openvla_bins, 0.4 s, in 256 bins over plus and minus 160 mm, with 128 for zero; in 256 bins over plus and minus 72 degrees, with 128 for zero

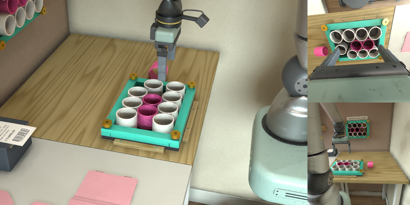R 35 -100 1172, -3 83 55, -23 53 -81, 110. Camera 747, 3 -83 -55

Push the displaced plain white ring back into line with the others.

124 127 154 128 128 128 162
